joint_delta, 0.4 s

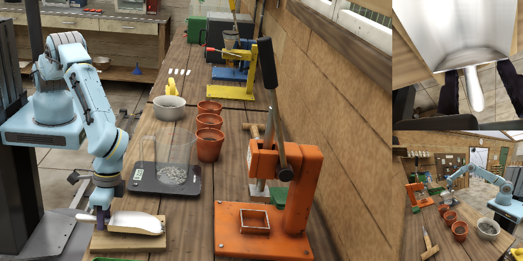R joints 59 57 4 67 -29 56 -63, 415 -582 46, -2 -20 -98, 0 -98 20, 43. Torso joints 540. Camera 628 -1308 668, 0 89 -45, 100 4 7

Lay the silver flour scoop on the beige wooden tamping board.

R511446502515497544466529
